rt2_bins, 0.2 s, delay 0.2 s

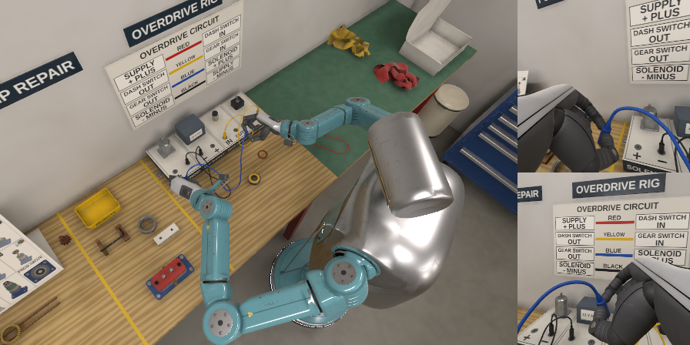R 541 -82 225, 55 57 -61, 83 -37 41, 2, tips 18 34 107, 18 58 108, 7 45 63. L 605 176 211, 40 -48 -78, -90 -38 -22, 2, tips 18 -34 107, 18 -58 108, 7 -45 63. Base. Camera 217 484 1141, 19 -44 -88, -85 -52 8

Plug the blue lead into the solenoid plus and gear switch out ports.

0 130 119 124 143 131 106 255 128 128 128 128 128 128 128 128 128 143 123 110 111 127 150 255 128 128 128 128 128 128 128 128 128 128 128 128
